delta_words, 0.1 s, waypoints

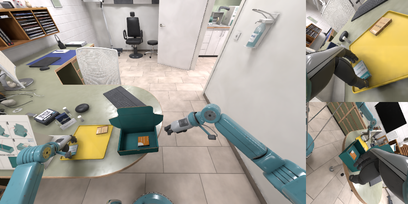R 112 502 282, -10 97 24, -99 -7 -12, 30, tips 15 24 124, 21 69 126, 4 69 125. L -469 606 237, -8 100 -2, 27 0 -96, 75, tips 15 -2 124, 21 -92 125, 4 -92 125. Base. Camera 1375, 0 70 72, 100 0 0

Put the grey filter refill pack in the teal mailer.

R left 1 open 1t500499500i500500500m500500499 L right 0 cw 1 close 11t500494500i500506500m500505500 B500500500
